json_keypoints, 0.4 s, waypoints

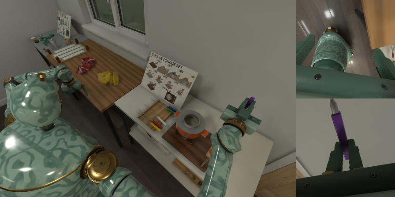R 534 -654 400, 95 -30 10, 30 95 -1, 12. L 417 297 138, -1 -1 -100, 65 -76 0, 110. Base. Camera 59 -458 824, 59 31 -75, 43 -90 -4
{"right": {"points": [420.2, -618.7, 388.2, 529.4, -669.5, 400.1, 538.9, -639.0, 399.9]}, "left": {"points": [418.4, 298.1, 258.2, 459.5, 247.9, 138.1, 375.1, 346.7, 138.2]}, "base": [0.0, 0.0, 0.000]}

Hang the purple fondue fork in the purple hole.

{"right": {"points": [420.3, -618.5, 379.5, 531.3, -663.6, 391.5, 537.3, -644.5, 391.4]}, "left": {"points": [418.4, 298.4, 258.1, 459.5, 248.1, 138.1, 375.0, 346.9, 138.2]}, "base": [0.2, 0.0, 0.000]}
